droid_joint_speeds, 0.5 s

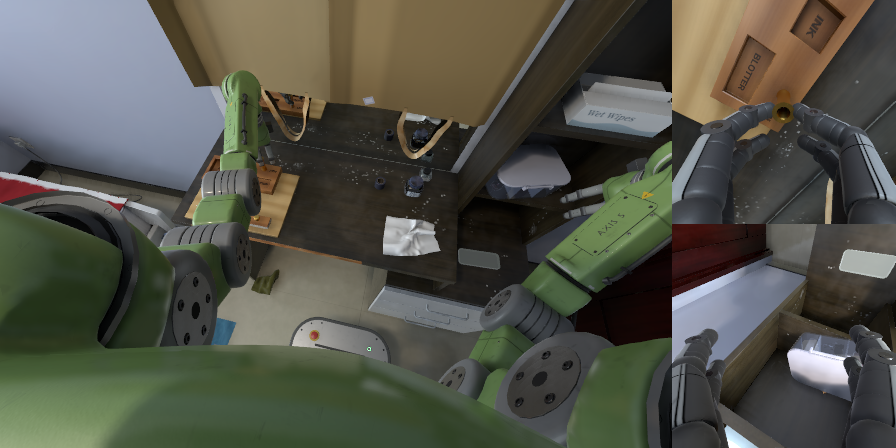R joints 32 -7 71 70 129 125 -1, 512 -504 294, 39 -39 -84, -11 88 -46, 126, tips 18 -74 147, 18 74 147, -18 74 147, -18 -74 147. L joints 18 38 18 43 42 -122 -125, 624 379 92, 0 1 -100, 85 52 0, 13, tips 19 14 147, 18 -16 148, -18 -23 146, -18 23 146. Torso joints 705. Base. Camera 96 14 771, 44 10 -89, 22 -98 0

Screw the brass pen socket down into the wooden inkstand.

[0.00, 0.00, 0.00, 0.00, 0.00, 0.00, 0.00, 0.00, 0.000, 0.000, 0.000, 0.000, 0.000, 0.000, 0.000, 0.000, 0.000, 0.000, 0.000, 0.000, 0.01, -0.10, 0.02, 0.16, 0.08, -0.12, -0.93, 1.00, 0.000, 0.000, 0.000, 0.000, 0.000, 0.000, 0.000, 0.000, 0.000, 0.000, 0.000, 0.000, 0.000, 0.000, 0.000, 0.000]
